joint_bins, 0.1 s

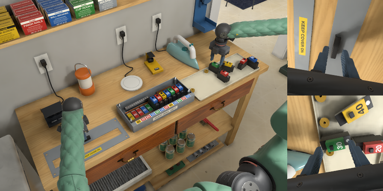R joints 128 55 -123 111 -71 82 -49, 715 -314 87, 0 0 -100, -99 -13 0, 56. L joints 126 73 -123 100 -80 90 -69, 713 587 54, 0 0 -100, 100 -4 0, 28. Torso joints 512. Base. Camera -67 719 1066, 59 -37 -72, -56 -83 -3

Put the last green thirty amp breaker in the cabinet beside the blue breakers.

126 128 128 129 126 126 128 130 128 128 128 128 128 128 128 65 128 128 128 128
